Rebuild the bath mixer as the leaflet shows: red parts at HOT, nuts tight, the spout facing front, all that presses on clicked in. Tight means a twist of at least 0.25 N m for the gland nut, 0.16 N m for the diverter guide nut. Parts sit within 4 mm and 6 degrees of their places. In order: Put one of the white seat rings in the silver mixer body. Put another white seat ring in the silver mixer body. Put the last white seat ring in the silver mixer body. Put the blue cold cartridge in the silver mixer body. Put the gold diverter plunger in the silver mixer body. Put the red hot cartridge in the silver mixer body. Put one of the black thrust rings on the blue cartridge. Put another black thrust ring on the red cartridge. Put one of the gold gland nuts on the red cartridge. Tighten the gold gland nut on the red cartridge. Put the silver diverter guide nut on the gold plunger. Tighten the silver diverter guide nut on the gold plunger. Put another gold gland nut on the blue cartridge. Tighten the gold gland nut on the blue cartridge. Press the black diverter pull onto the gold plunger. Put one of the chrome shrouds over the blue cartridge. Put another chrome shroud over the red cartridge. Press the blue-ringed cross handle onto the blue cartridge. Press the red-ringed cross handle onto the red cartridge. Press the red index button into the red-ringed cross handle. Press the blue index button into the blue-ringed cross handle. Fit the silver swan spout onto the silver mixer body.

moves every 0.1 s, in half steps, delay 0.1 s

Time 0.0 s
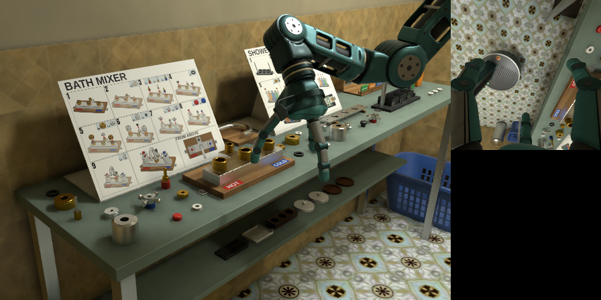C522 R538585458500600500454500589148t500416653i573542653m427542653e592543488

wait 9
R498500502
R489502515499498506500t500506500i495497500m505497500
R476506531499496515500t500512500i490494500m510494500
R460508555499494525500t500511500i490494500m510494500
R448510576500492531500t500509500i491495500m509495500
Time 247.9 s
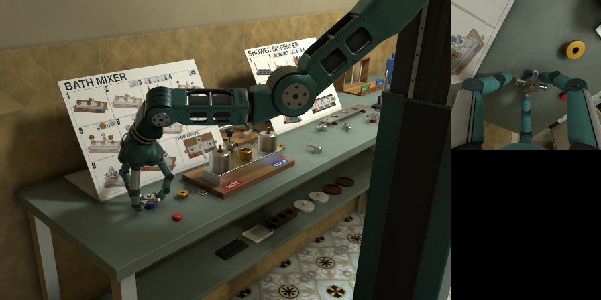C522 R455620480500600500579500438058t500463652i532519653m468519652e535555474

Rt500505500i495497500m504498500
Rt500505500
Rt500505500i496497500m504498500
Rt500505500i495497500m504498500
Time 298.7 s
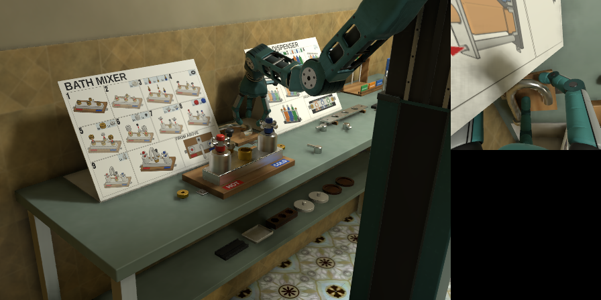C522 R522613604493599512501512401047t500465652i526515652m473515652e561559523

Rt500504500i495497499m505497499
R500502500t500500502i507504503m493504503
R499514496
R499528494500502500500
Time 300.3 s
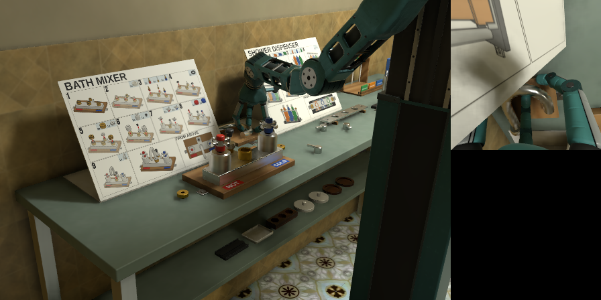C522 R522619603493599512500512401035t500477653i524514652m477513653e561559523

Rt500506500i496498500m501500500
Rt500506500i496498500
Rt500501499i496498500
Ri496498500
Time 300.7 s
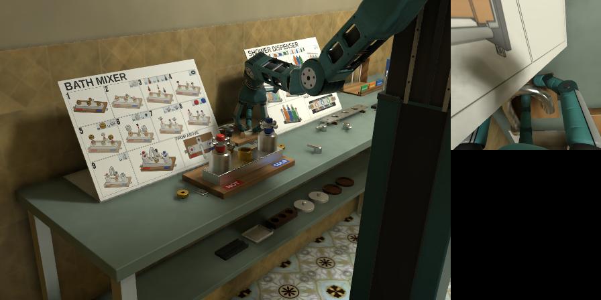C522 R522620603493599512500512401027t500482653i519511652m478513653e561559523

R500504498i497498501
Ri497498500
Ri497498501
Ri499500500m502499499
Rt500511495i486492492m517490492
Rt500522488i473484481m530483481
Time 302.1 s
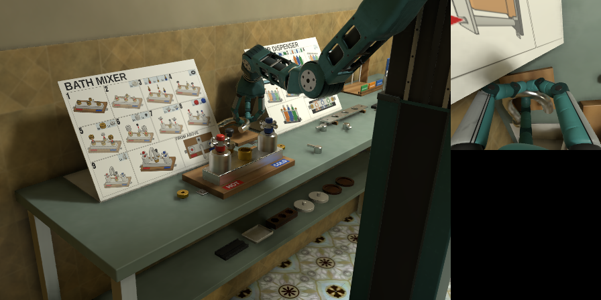C522 R520608602498598519504519402011t500493646i507504648m477514653e559560519

R504446467524502469500t499513492i475490481m542476466
R506448468524502469500t499513492i475490481m541477467
R508450468524504469500t499513492i475491481m541477467
R509454465525504471500t499512492i474492481m542477466
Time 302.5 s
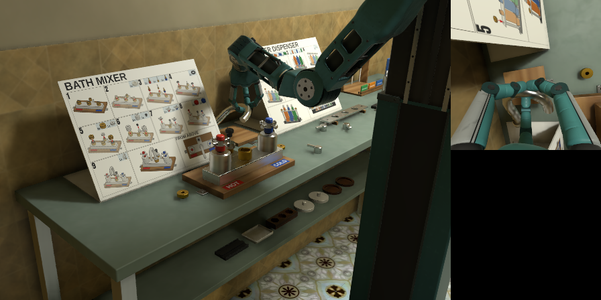C522 R521597596520591535510534406011t500493647i507504648m477514653e556564511

R510456459524506469500t499512493i474492482m542477466
R511456455524506469500t499512493i474493482m542477466
R509452453525506471500t499512493i474493482m542477466
R511450451525506471500t498511493i474493482m542477465
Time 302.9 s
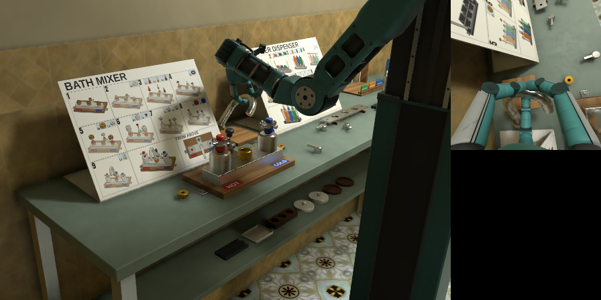C522 R524587587540577550515548414011t500493647i507504648m477513653e554566503

R508446447527508472500t498511493i474494482m542477465
R506444440529508472500t498511494i474494483m542477465
R502442428529506474500t498511494i474495483m542477465
R499442414528504476500t498510494i474495483m542477465
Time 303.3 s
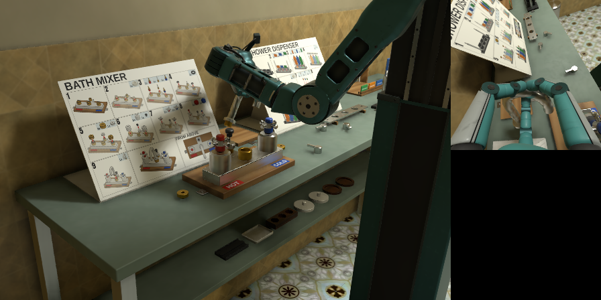C522 R526575576557556561522560424012t500493647i507504648m477513653e553569495

R495448403526502478500t498510494i474495483m542477465
R489458394522500479500t498510495i475496484m542477465
R486466391519498482500t498510495i475496484m542477464
R490470390518496486500t498509495i475497484m543477464
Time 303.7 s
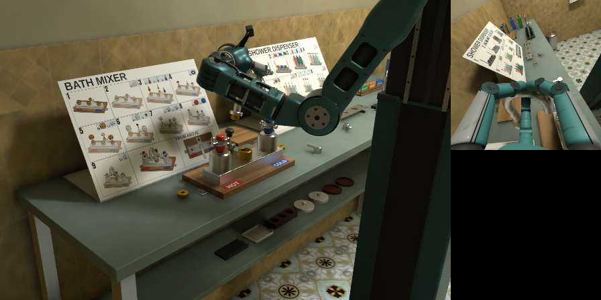C522 R524564556564535569532569435012t500493647i507504648m477513653e555572485

R495474395516496489500t498509495i475497484m543477464
R500482406515496491500t498509495i475498485m543477464
R504486418513496493500t498509495i475498485m543477463
R505490425509494496500t498508496i475498485m543477463
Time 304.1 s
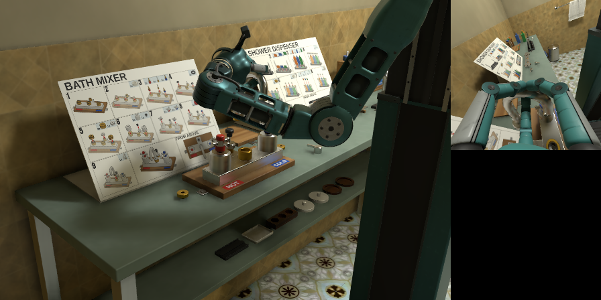C522 R523559535563522574539573445012t500493647i507504648m477513653e559574476

R507496431509494496500t498508496i475499485m543477463
R507504433510492498500t498508496i475499486m543477463
R507518442508492498500t498508496i475500486m543477463
R505538456505492497500t497507496i475500486m543477462
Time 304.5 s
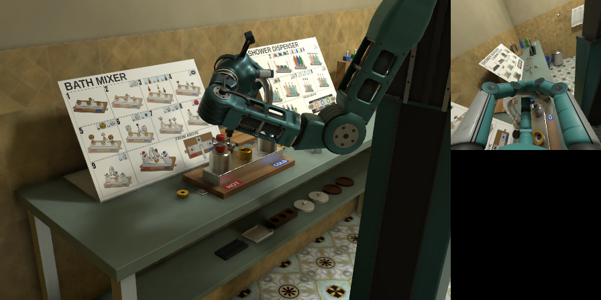C522 R525559520559515579544576452012t500492647i507504648m477513653e564576472

R503550473505492495500t497507496i475500486m543477462
R502548487503494495500t497507496i475501486m543477462
R502534498t497507496i475501486m543477462
R502520500500498498500t497507497i475501487m543477463
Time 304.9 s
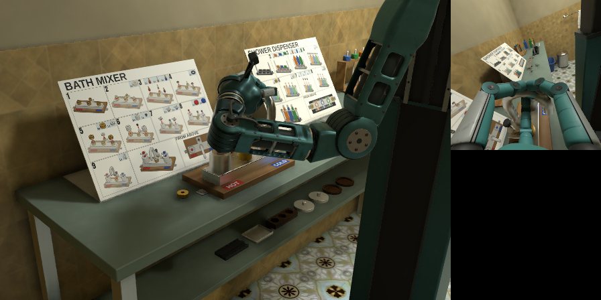C522 R525568515555511583549576457012t500492647i508504648m477513653e567577471

R500510500t497507497i475501486m543477462
R500504500500500500500t497507497i475501486m543477462
Rt497507496i475501486m543477462
Rt497507496i475501486m543477462
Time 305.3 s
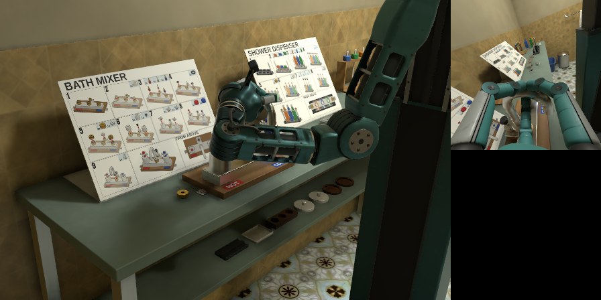C522 R525570515555511583550576457012t500492648i508504648m477513653e567577471

Rt497507496i475501486m543477462
Rt497507496i475501486m543477462
Rt497507497i475501487m543477463
R500500498502500500500t497507497i475501487m543477463
R501504496503498495500t497507496i475501486m543477462
R501506496504498491500t497507496i475501486m543477462
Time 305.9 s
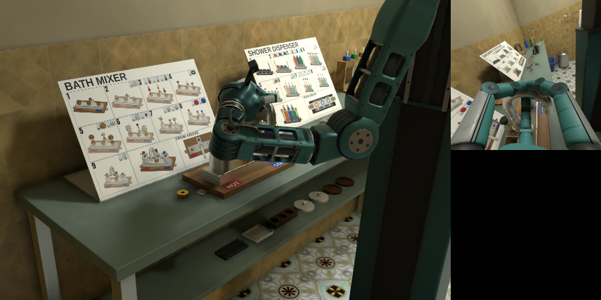C522 R525570515555510583550576458012t500492648i508504648m477513653e568577471

R501508496506498491500t497507496i475501486m543477462
R501506496505500493500t497507496i475501486m543477462
R502504498503500495500t497507496i475501486m543477462
Rt497507496i475501486m543477462
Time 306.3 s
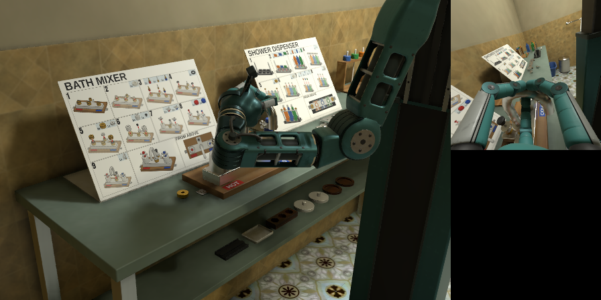C522 R526572514555504584555574460012t500492647i508504648m477513653e568577471

R500500500t497507497i475501486m543477463
Rt497507497i475501486m543477462
Rt497507496i475501486m543477462
Rt497507496i475501486m543477462
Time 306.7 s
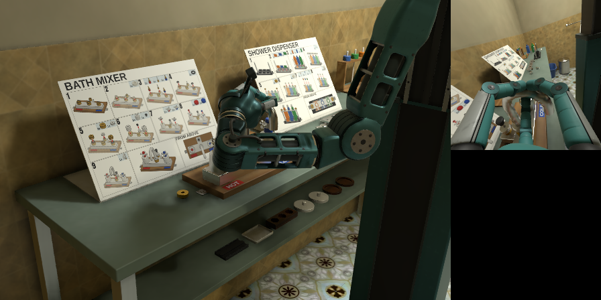C522 R525572514555503584555574461012t500492648i508504648m477513653e569577471

R500502498t497514492i468495478m550472444
R499510496500502500500t497515490i467494475m551472441
R499514496t497516490i467494475m549473448
R502516498t497515490i467494475m549473448
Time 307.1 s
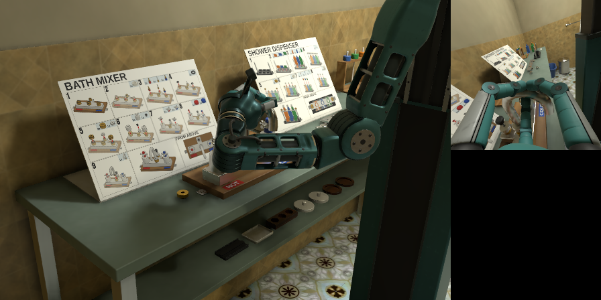C522 R525573514555503583555573460011t500493647i507504648m477513653e568577470

R502512500t497515491i467494476m549473449
Rt497515491i467494476m549473449
Rt497515491i467494476m549473449
Rt497515491i467494476m549473449
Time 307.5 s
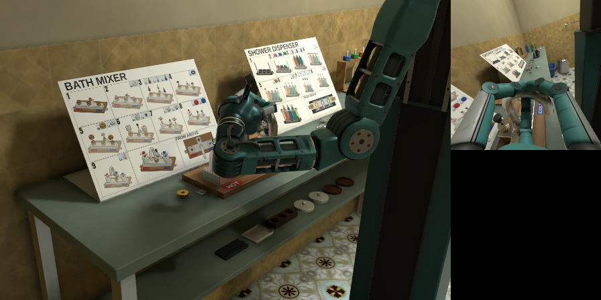C522 R525575514555503583555573460011t500493647i507504648m477513652e568577470

Rt497515491i467494476m549473449
R500502500t497515491i467494476m549473449
R500508500t497515491i467494476m549473449
R500514500t497515491i467494476m549473449
R500518500t497515491i467494476m549473449
R500518500500500500500t497515491i467494476m549473449
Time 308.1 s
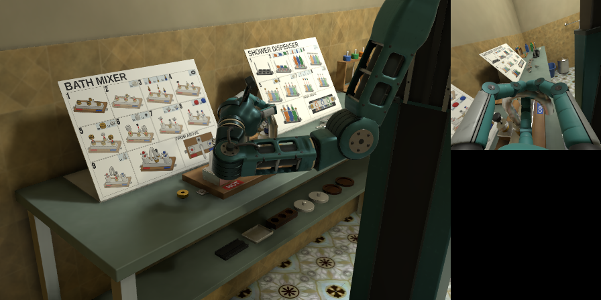C522 R525577514556503583555574461011t500493647i507504648m477513652e567577470

R498520502t497515490i467494475m548473448
R495518505t500524480i467481465m547473458
hold
R493510507
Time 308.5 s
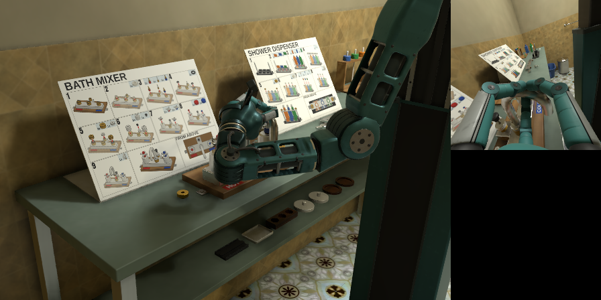C522 R526577513556502583554574461011t500493647i507504648m477513652e567577470

R493500507
R495494507
hold
hold
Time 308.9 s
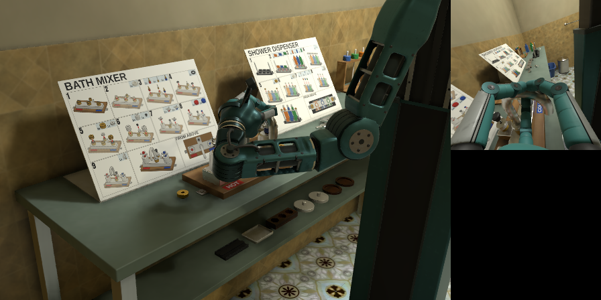C522 R525577514555503583555574460010t500494646i507504647m477513653e567577470

Rt500522483
hold
R500504502
R498512502
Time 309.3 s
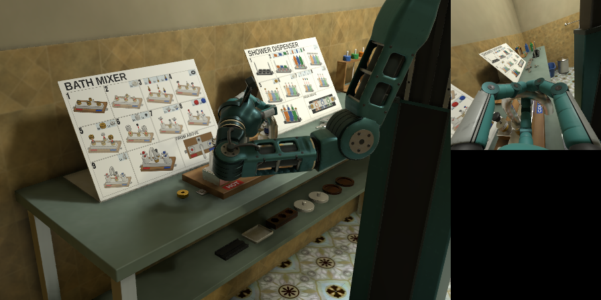C522 R526577514555504583555573460010t500494646i507504647m477513653e567577470

R498520502
R498524502
R497526505
hold
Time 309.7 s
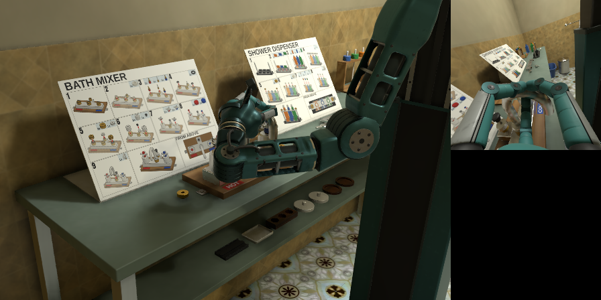C522 R526577514555502583555574461011t500493646i507504647m477513653e566576470

hold
hold
R498518500
R498510500
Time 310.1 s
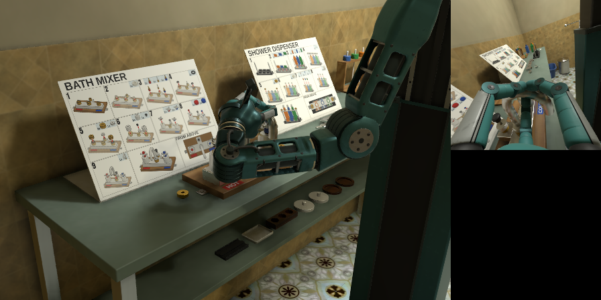C522 R526577514555502583555574462011t500493646i507504647m477513653e567577470

R498504500
R498500498
R498498498
hold
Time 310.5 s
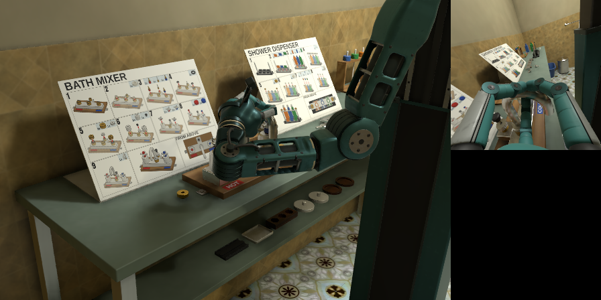C522 R526577514555503583555573460010t500494646i507504647m477513653e567577470

hold
R499500496
Rt500517488i474485476m540477471
Rt500506496i490494493m516491493
R497500495t500499500i500500501m500500501
Rt500499500i501501500m499500500
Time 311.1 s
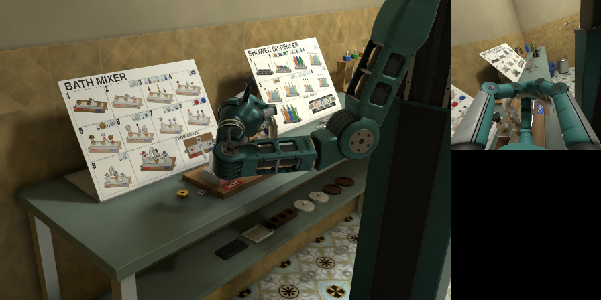C522 R526577514555504583555573460012t500493646i507504648m476514653e567577470

R496502493t500498500i501501500
R490500482t500498500i501501499m500500499
R485496468t500492502i507504501m497502499
R502486447t500482504i516509503m492505499
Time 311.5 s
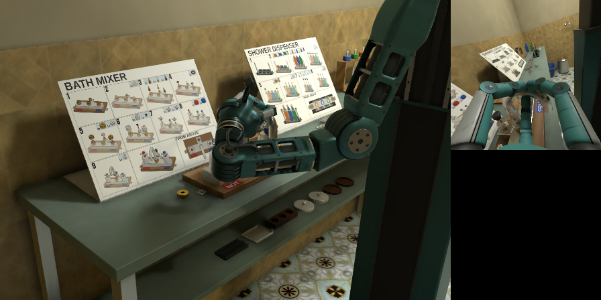C522 R524576511555503583555573460016t500491646i509505648m474515653e565576469

R527474429t500476505i521512504m488507499
R552466424t500478504i519511503
R563462430t500486502i513507502m495503500
R558468443t500493501m499500500
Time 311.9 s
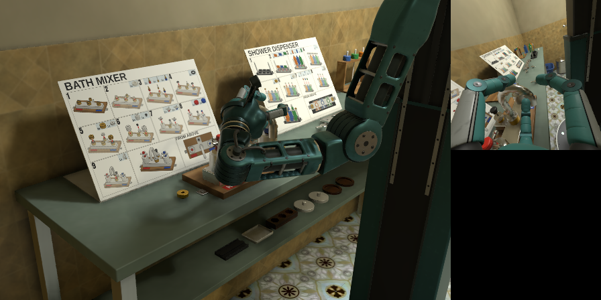C522 R530571497555504584555573461058t500465652i530517652m463521652e571578466

R543476459m502499500
R524486477
R510492490t500499500
R504498497
